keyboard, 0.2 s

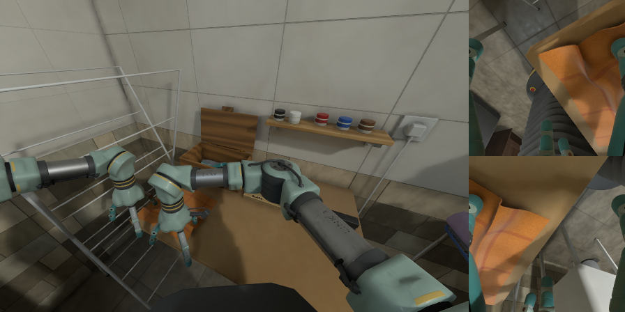R -179 509 275, -5 99 -11, -42 -12 -90, 142, tips 0 -82 147, 71 41 146, -71 41 146. L -363 510 360, -5 99 -11, 42 12 90, 142, tips 0 82 146, 71 -41 146, -71 -41 147. Base. Head -3 33. Camera 534, 0 55 83, 100 0 0

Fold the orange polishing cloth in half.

R> f2 L> f2 x1
